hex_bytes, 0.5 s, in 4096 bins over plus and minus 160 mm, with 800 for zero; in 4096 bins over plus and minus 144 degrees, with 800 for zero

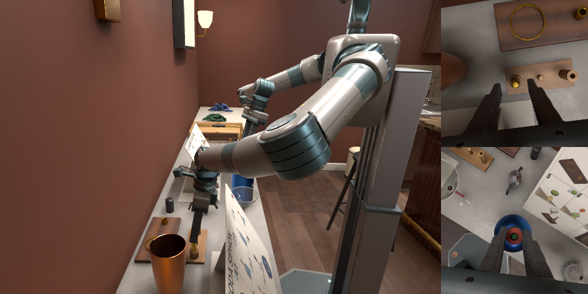R 107 385 1072, -27 96 -12, -39 0 92, 28. L -73 547 713, -18 98 0, 1 0 100, 48. Base. Camera 652, 1 34 94, 100 -2 0

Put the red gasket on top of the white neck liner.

7EF801843800800800FFF800800800800800800A0B800800800
